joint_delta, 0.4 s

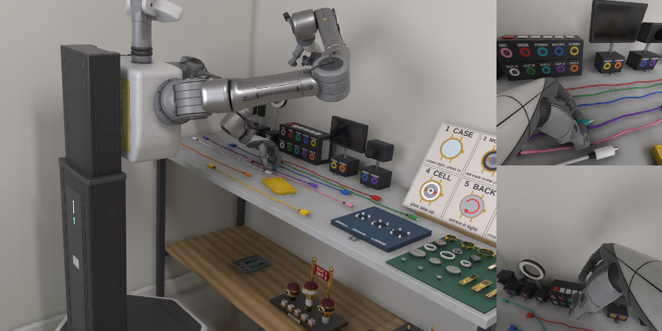R joints 87 63 -50 96 -95 68 -107, 643 -79 390, 4 58 -81, 100 -7 0, 14, tips 16 30 122, 18 72 123, 7 47 80, -11 44 71. L joints 80 38 -89 110 -151 53 -50, 572 -72 7, 4 -58 -81, -100 -7 0, 0, tips 18 -38 123, 20 -59 124, 7 -49 67, -11 -46 60. Torso joints 635. Base. Camera -730 -1476 655, 61 73 -32, 78 -62 6

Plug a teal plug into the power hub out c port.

R500500500499500500500499t500500500i500500500m500499500r500500500 L498498500498497500501517t498512500i497483500m499501510r500501509 B500500500
